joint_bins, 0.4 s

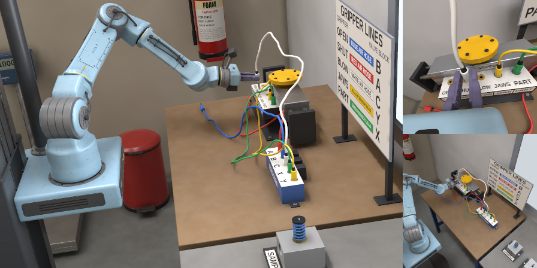R joints -72 63 -56 112 39 -43 -135, 644 266 158, 99 0 -17, 0 -100 0, 13. Torso joints 509. Camera 370 -1591 870, 4 90 -43, 99 -9 -11

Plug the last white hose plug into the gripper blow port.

136 127 131 128 124 122 131 1 128
